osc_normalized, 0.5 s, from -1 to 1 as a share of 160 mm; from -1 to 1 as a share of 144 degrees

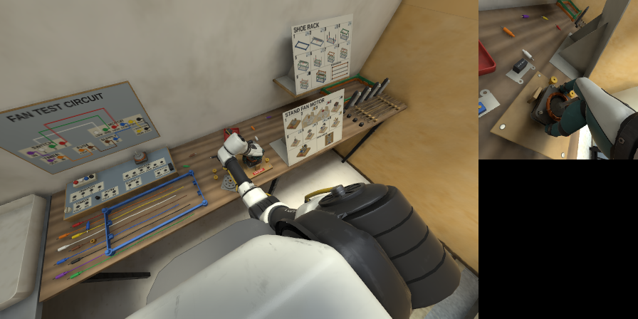R 455 -337 856, 0 0 -100, 1 -100 0, 77, tips 15 4 125, 24 99 126, 6 93 126, -10 40 65, -21 39 59. Base. Head -29 55. Camera 54 -37 1553, 50 -28 -82, -49 -87 0

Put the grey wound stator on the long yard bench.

[0.000, -0.006, 0.059, 0.000, 0.000, 0.000, -0.18, 0.022, 0.248, -0.105, -0.013, -0.147, 0.002, 0.000, -0.143, -0.045, 0.001, -0.001, -0.031, 0.005, 0.006, -0.029, 0.000, 0.000, 0.000, 0.000, 0.000]
